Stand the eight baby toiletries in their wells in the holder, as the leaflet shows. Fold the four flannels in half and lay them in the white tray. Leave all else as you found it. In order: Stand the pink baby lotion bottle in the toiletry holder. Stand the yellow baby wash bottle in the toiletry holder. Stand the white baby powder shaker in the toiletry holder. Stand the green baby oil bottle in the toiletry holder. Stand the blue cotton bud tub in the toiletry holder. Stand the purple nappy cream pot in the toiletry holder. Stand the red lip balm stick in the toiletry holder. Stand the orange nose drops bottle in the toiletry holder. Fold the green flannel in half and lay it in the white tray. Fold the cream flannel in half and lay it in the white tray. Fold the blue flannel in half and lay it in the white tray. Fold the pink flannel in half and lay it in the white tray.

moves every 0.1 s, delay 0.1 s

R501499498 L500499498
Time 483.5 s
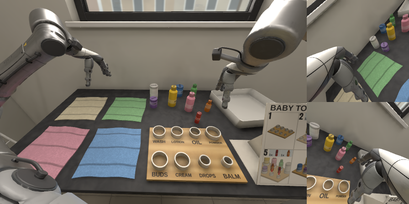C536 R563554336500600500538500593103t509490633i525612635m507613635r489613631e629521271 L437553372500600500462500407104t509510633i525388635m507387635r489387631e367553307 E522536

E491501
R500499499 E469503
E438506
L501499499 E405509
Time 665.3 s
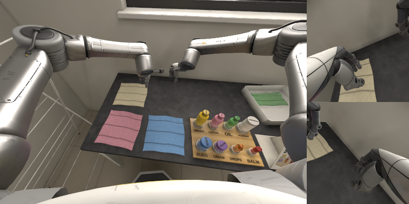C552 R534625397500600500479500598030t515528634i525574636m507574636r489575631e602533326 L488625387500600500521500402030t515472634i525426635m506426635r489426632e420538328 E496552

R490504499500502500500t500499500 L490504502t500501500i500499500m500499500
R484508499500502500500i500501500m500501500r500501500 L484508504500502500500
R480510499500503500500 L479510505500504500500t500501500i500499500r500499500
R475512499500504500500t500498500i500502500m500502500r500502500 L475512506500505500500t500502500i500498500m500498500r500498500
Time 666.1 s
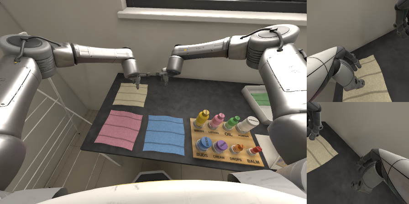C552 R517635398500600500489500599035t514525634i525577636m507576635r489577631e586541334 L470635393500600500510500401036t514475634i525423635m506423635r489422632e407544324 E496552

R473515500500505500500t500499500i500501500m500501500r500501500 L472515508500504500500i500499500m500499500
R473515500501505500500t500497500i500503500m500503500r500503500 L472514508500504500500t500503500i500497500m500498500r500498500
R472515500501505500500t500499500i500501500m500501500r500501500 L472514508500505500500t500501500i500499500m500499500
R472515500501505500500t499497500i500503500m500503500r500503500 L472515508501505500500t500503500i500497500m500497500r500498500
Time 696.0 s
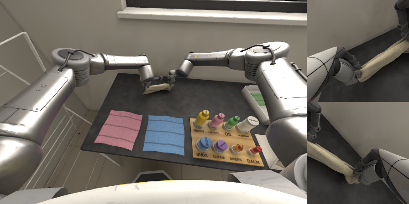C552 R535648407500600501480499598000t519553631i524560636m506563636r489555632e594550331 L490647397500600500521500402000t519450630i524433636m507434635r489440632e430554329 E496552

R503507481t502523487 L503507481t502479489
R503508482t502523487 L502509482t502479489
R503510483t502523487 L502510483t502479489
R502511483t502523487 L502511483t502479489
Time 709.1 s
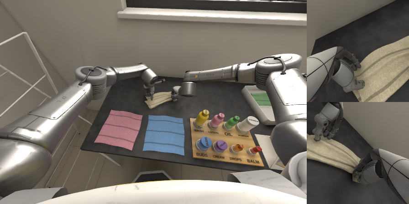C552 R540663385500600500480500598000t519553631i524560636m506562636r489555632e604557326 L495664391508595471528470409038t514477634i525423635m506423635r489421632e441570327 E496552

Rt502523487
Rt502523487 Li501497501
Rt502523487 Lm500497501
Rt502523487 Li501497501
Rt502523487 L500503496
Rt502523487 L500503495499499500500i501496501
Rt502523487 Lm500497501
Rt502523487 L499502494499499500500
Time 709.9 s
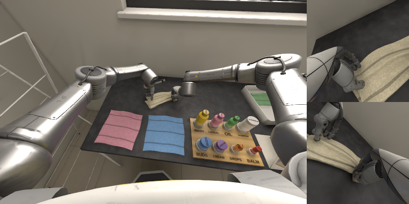C552 R540663385500600500480499598000t519553631i524560636m506562636r489555632e604557326 L496664391509595471529470409039t514477634i525422635m507421635r489421632e441570327 E496552

Rt502523487 L499502493499498499500
Rt502523487 L499503493
Rt502523487 L498503493498498500500
Rt502523487 L498502493498497500500
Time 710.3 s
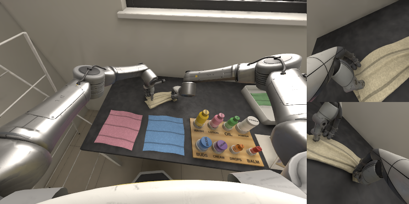C552 R540663385500600500480500598000t519553631i524560636m506562636r489555632e604557325 L495663390510595472531470410042t514477634i526418636m507418636r489421632e440569327 E496552

Rt502523487 L498503492i499501500m500502500
Rt502523487 L498503492498498500500i499503500
Rt502523487 L498502492498497501500i498505499m499503500
Rt502523487 L498502492498497501500i498506499m499503500
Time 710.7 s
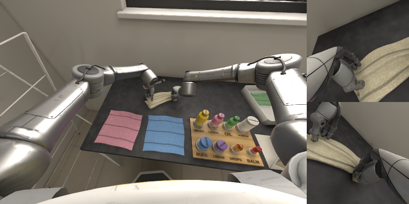C552 R540663385500600500480500598000t519553631i524560636m506562636r489555632e604557325 L495663388511595472535470411041t514477634i526419636m506420636r489421632e439568327 E496552

Rt502523487 L499502492499497500500i498506499
Rt502523487 L499501493499498500500m500502500
Rt502523487 L499500493499498500500i499503500
Rt502523487 L499501493499497500500
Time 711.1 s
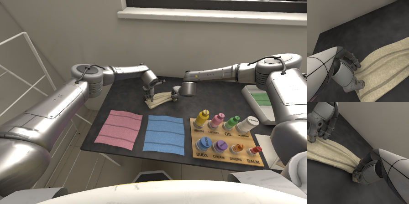C552 R540663385500600500480500598000t519553631i524560636m506562636r489555632e604557325 L495664387512595472537469412039t514477634i524423635m506422636r489421632e438568328 E496552

Rt502523487 L499501493
Rt502523487 L499500493499498500500
Rt502523487 L499501493499497500500
Rt502523487 L499501493499497500500m500500499
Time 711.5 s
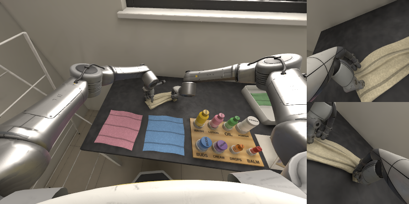C552 R540663385500600500480500598000t519553631i524560636m506562636r489555632e604557325 L495664385513595472540469414038t514477634i524423635m506422636r489421632e438567328 E496552

Rt502523487 L499501494499498500500i500500501
Rt502523487 L499501494499498500500i500499500
Rt502523487 L499501494499498500500
Rt502523487 L499501494499498500500
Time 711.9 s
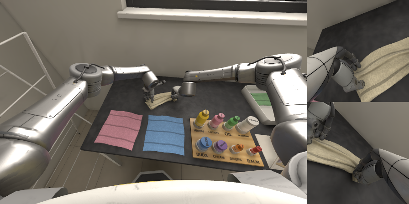C552 R540663385500600500480500598000t519553631i524560636m506562636r489555632e604557325 L495664384514595472543469415040t514477634i525421635m506422635r489421632e437567328 E496552

Rt502523487 L499502494
Rt502523487 L499502495500499500500i500502500m500500501
Rt502523487
Rt502523487
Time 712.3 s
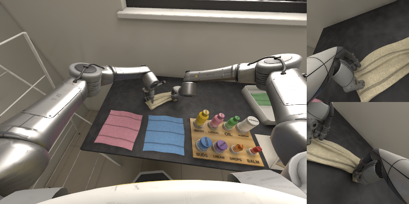C552 R540663385500600500480500598000t519553631i524560636m506562636r489555632e604557325 L495664383514595473544470415040t514477634i525420636m507422635r489421632e437567328 E496552

Rt502523487 Li499503500
Rt502523487
Rt502523487
Rt502523487 L499502495501499501500
Rt502523487 L500502494504499503500i499503499
Rt502523487 L501503494508500505500
Rt502523487 L501503494510500506500
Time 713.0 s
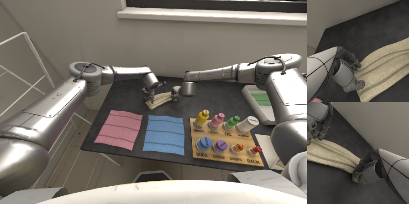C552 R540663385500600500480500598000t519553631i524560636m506562636r489555632e604557325 L495664383511597478545475414039t514477634i525422635m507422636r489421632e438565328 E496552

Rt502523487 L501503494510500506500m500499500
Rt502523487 L501503495510500506500t500499500i500501500m500501500r500502500
Rt502523487 L501501494508500505500t500498500r500504500
Rt502523487 L501500494507500504500t501489498i500505499m500504499r500505500
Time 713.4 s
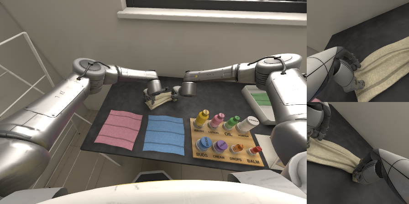C552 R539663385500600500480500598000t519553631i524560636m506562636r489555632e604557325 L496665382503600494546493412038t514476634i524422635m507422635r489422632e442563329 E496552

Rt502523487 L501499494507500504500t502477494i499512498m500508498r500504500
Rt502523487 L501498494506500504500t503467489i499518496m499511497r500503500
Rt502523487 L501498495505499503500t502473490i499516496m499509498r500504500
Rt502523487 L501499495t501483493i499512496m500508498r500505500
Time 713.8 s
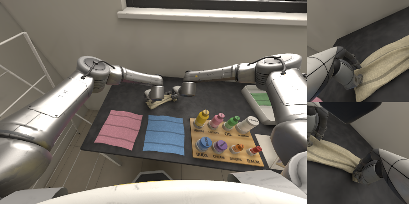C552 R539663385500600500480500598000t519553631i524560636m506562636r489555632e604557325 L496665380497600504547505412005t518454629i524433633m506431633r489428632e446562329 E496552

Rt502523487 L501499495501500501500t500484493i499513496m500508498r500505500
Rt502523487 L501499496t501483493i498514496m500508498r500505500
Rt502523487 L501499496t501483492i498515495m500508498
Rt502523487 L501500496t501482492i498516495m500509498r500504500
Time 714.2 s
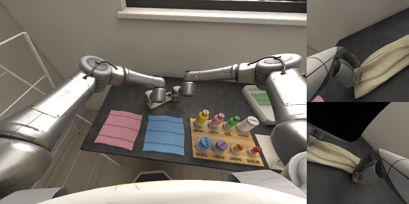C552 R539663385500600500480500598000t519553631i524560636m506562636r489555632e604557325 L497665379497600505547506412004t518453629i524433634m506433634r489434632e447562329 E496552

Rt502523487 L501500496t501481491i499517494m500510497
Rt502523487 Lt501480491
Rt502523487 Lt501479490i498518493m499510496r500502500
Rt502523487 Lt502479490
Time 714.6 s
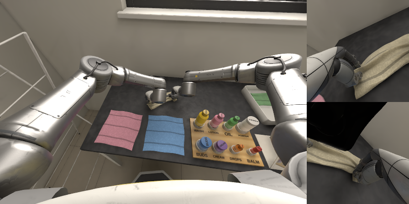C552 R539663385500600500480500598000t519553631i524560636m506562636r489555632e604557325 L497665378497600505547506412003t518453630i524434635m506434635r489438631e447562329 E496552

Rt502523487 Lt502479490r500502499
Rt502523487 Lt502479490i498519493m500511496
Rt502523487 L499499498t502479490
Rt502523487 Lt502479490r500501500
Rt502523487 Lt502478490r500502500
Rt502523487 Lt502478489m500511495
Rt502523487 Lt502477489i497520492
Rt502523487 Lt502477489m499512495
Rt502523487 Lt502477489
Rt502523487 Lt502477488r500501500
Rt502523487 Lt502477488m500512495
Rt502523487 Lt502477488r500501500
Rt502523487 L499498499500501499500t502477488
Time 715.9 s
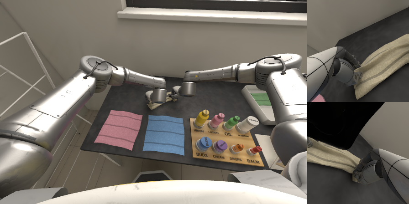C552 R539663385500600500480499598000t519553631i524560636m506562636r489555632e604557325 L497665378497600505547506412002t518453631i524434635m506435635r489440632e447562329 E496552

R499500498499499499500t502523487 L499496499500502499500t502477488r500501500
R499500498499498499500t502523487 L499494498500503499500t502477488
R499500499500497499500t502523487 L500492498501503499500t502477488
R499500499500497499500t502523487 L500491498501504499500t502477488i498521492
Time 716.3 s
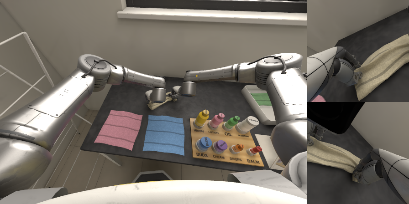C552 R539663385500600501475499597000t519553631i524560636m506562636r489555632e604557325 L498662378498600504544505410002t518453631i524434635m506435635r489440632e446560329 E496552

R499499498499498499500t502523487 L500491497501504499500t502477488
R499499498499498499500t502523487 L499491497500504499500t502477488
R499500499500497500500t502523487 L500492496t502476488m500512495r500501500
R499500499500497500500t502523487 L500492494500503500500t502476488
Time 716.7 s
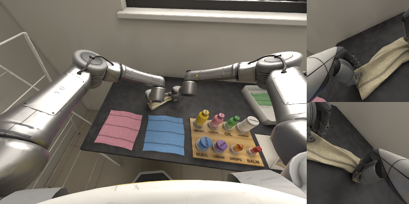C552 R539663385500600500472500596000t519553631i524560636m506562636r489555632e604556326 L498660377499600504540505408002t518453631i525435635m506435635r489441632e443556330 E496552

R500500498500497500500t502523487 L501492493500503500500t502476488
R499499498500497500500t502523487 L501491494499503500500t502476488
Rt502523487 L501492495t502476488
R499500499499498499500t502523487 L500494495499501499500t502476488
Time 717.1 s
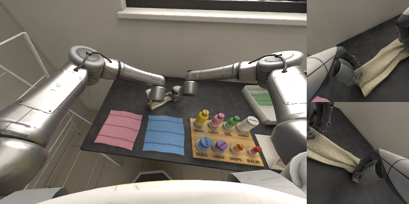C552 R539663385500600500469500595000t519553631i524560636m506562636r489555632e604555326 L499656375499600504536504407001t518453631i525435635m507436636r489441632e442553330 E496552

Rt502523488 L500496496500501499500t502476488
R499499498500499500500t502523488 L499496498500501500500t502476488
Rt502523487 Lt502476488
R499500498t502523487 Lt502476488
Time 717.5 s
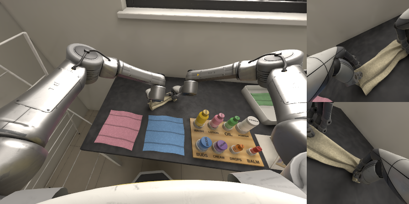C552 R540663385501600500467500594000t519553631i524560636m506562636r489555632e604554326 L499655374499600503535503406001t518453631i525435635m507436636r489441632e441552330 E496552

Rt502523487 Lt502476488
Rt502523487 L499499498t502476488
Rt502523487 Lt502476488
Rt502523487 L499499500t502476488
Rt502523487 L498500502t502476488
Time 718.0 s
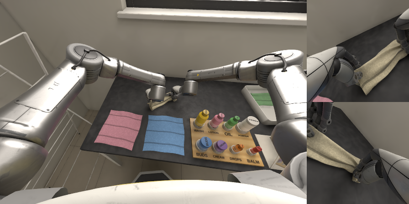C552 R539663385500600500467500594000t519553631i524560636m506562636r489555632e603555326 L499655374499600503535503406001t518453631i525435635m507436636r489441632e441552330 E496552

Rt502523487 L497501504501500500500t502476488
Rt502523487 L496501507t502476488
Rt502523487 L496501508502501500500t502476488
Rt502523487 L496502509t502476488
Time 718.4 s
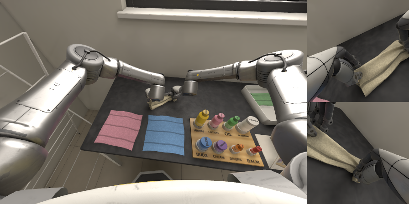C552 R539663385501600500467500594000t519553631i524560636m506562636r489555632e603555326 L498656377499600504535504407001t518453631i525435635m507436636r489441632e441553330 E496552

Rt502523487 L496503508501500500500t502476488
Rt502523487 L496504507t502476488
Rt502523487 L498506504500500500500t502476488
Rt502523487 L499508500499500500500t502476488
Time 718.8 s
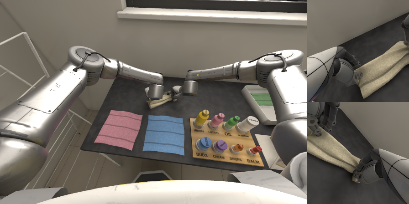C552 R539663385501600500467500594000t519553631i524560636m506562636r489555632e603555326 L496658380498600505535506406001t518453631i525435635m507436636r489441632e442555330 E496552

Rt502523487 L500510497498500499500t502476488
Rt502523487 L500510497498500498500t502476488
Rt502523487 L500509497498500499500t502476488
Rt502523487 L499507497498500499500t502476488m499512495
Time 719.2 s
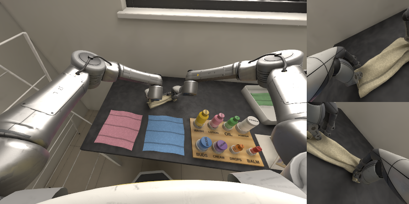C552 R539663385501600500467500594000t519553631i524560636m506562636r489555632e603555326 L497663380500600502535502406001t518453631i525435635m507436636r489441632e442559330 E496552

Rt502523487 L499505497t502476488
Rt502523487 L499503498t502476488
Rt502523487 Lt502475488i497520492r500501500
Rt502523487 L499502499t502475488
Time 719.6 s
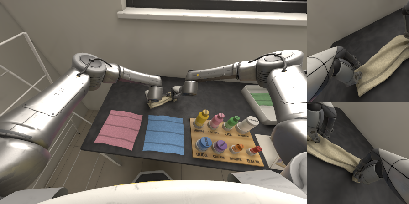C552 R539663385501600500467500594000t519553631i524560636m506562636r489555632e603555326 L497664380500600501535501406001t518453631i525435635m506436636r489441632e442560330 E496552

Rt502523487 Lt502475488
Rt502523487 Lt502475488m500512495
Rt502523487 L499502499499500500500t502475488
Rt502523487 L498502500t501482492i498517494m500509496r500499499
Rt502523487 L498502502t499496499i499509497m500504498r500497499
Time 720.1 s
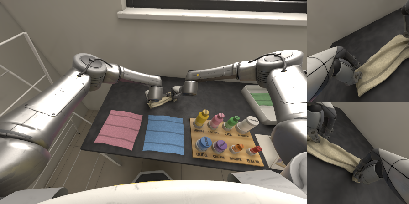C552 R539663385500600500467500594000t519553631i524560636m506562636r489555632e603555326 L497664380500600500535500406002t518453632i524435636m506436636r489441631e442560330 E496552

Rt502523487 L497502503t498511502i500499499m500497499r500491500
Rt502523487 L497502503t498509503i501501500m500500499r500495500
Rt502523487 L497502502t498512502i501497500m500496500r500494500
Rt502523487 L497501502t498509502m500497501r500498500
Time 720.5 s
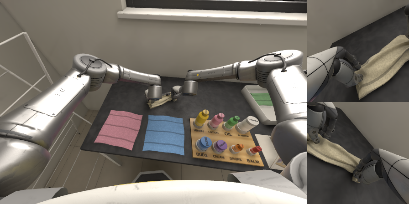C552 R539663385500600500467500594000t519553631i524560636m506562636r489555632e603555326 L496664381500600500535500406010t517462634i525436635m506435635r489434631e442560329 E496552

Rt502523487 L497501502t498513501i500492500m500493501r500495500
Rt502523487 L497501502t499508501i500496500m500496501r500499500
Rt502523487 L498500501t498509500i500493500m500494500r500497500
Rt502523487 L498500502
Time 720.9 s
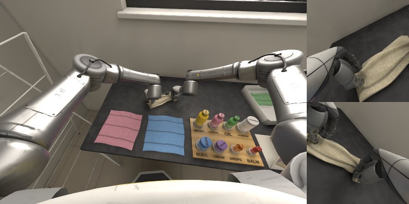C552 R539663385500600500467500594000t519553631i524560636m506562636r489555632e603555326 L496665383500600500535500406027t515471634i525429635m506429635r489430631e442560329 E496552

Rt502523487 L497500502t498510499i500491500m500492500r500495500
Rt502523487 L497500502t499507500
Rt502523487 L497500502t499509499i500492500m500492500r500494500
Rt502523487 L498500501t498510499r500493500
